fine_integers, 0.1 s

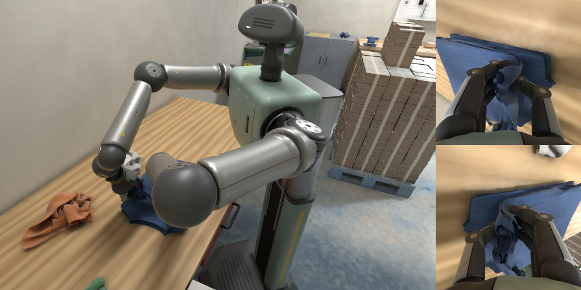R 516 -77 942, -22 -38 -90, -49 -75 44, 4, tips 0 -8 143, 23 8 145, 0 14 148, -23 8 145. L 350 29 941, -23 -38 -90, 49 75 -44, 4, tips 0 7 143, 23 -5 145, 0 -14 149, -23 -7 146. Base. Camera 415 676 1635, -24 -80 -55, -96 27 3
51642,-7718,94150,25807,-7607,-1474,444,0,-780,14274,2303,813,14499,0,1434,14794,-2303,758,14515,34962,2911,94094,-8410,-28300,6703,415,0,738,14266,2303,-460,14534,0,-1447,14851,-2303,-709,14564,0,0,0

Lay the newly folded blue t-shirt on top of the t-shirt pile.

51797,-7551,93983,25782,-7591,-1449,0,0,128,13797,2303,418,14338,0,280,14359,-2303,339,14342,35129,3188,93826,-8384,-28318,6736,0,0,-239,13788,2303,-145,14353,0,-118,14308,-2303,-189,14321,22,3,5
